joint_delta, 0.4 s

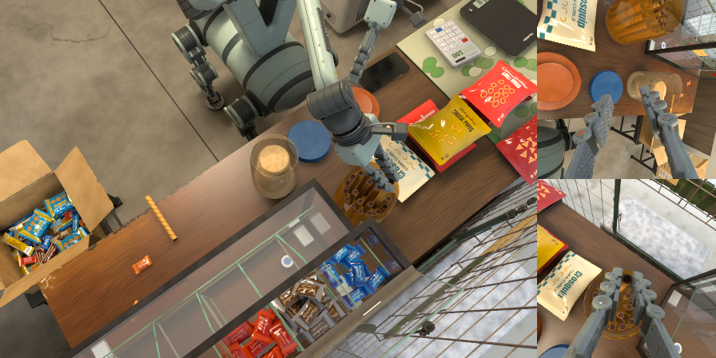R joints 141 -22 139 71 73 65 -61, 748 -170 261, 57 28 -77, 44 -90 0, 14. L joints 131 35 -101 108 118 -54 101, 511 -49 244, 32 -57 -76, 37 -67 65, 40. Torso joints 226. Camera 832 -517 1050, -27 18 -94, 59 81 -1

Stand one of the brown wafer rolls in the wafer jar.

R491507567575516411428499 L501500500500500499500500
